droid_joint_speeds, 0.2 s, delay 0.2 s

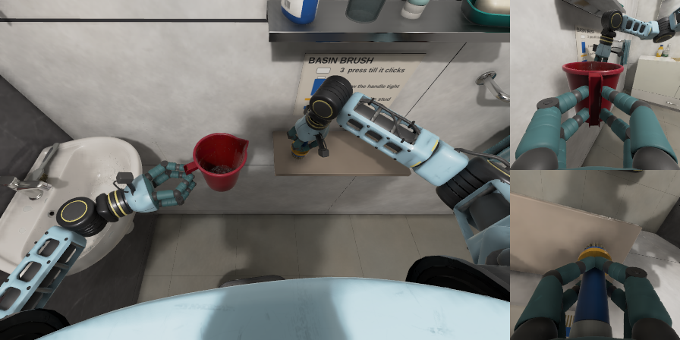R joints 44 44 -53 104 51 -87 -50, 507 -199 979, 23 3 -97, -12 99 0, 0, tips 19 -5 127, 19 5 129, -19 12 129, -19 -15 130. L joints -23 43 -5 118 123 -45 -1, 392 124 1044, 38 -92 -11, -92 -38 -2, 11, tips 18 14 131, 19 -13 131, -19 -14 131, -19 13 130. Torso joints 820. Base. Camera 121 -8 1504, 51 -6 -86, -12 -99 0

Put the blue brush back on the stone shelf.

[0.01, -0.01, 0.00, -0.01, 0.01, -0.01, -0.01, 1.00, 0.000, 0.000, 0.000, 0.000, 0.000, 0.000, 0.000, 0.000, 0.000, 0.000, 0.000, 0.000, 0.00, 0.00, 0.00, 0.00, 0.00, 0.00, 0.00, 1.00, 0.000, 0.000, 0.000, 0.000, 0.000, 0.000, 0.000, 0.000, 0.000, 0.000, 0.000, 0.000, 0.000, 0.000, 0.000, 0.00]
